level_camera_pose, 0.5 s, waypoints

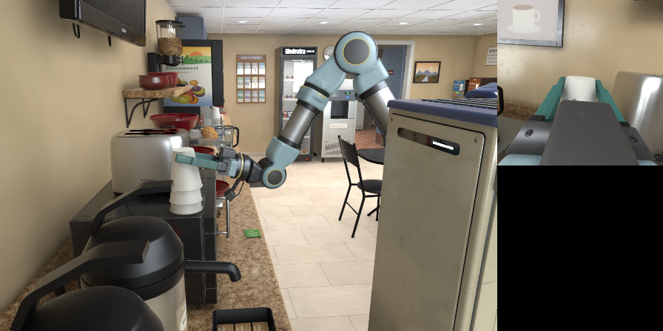R -168 188 830, -93 -26 -28, -29 0 96, 57. Camera 1502, 0 25 97, 100 0 0
R458547457407474472471500596057

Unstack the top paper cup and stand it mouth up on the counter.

R458549458407475472472499596063
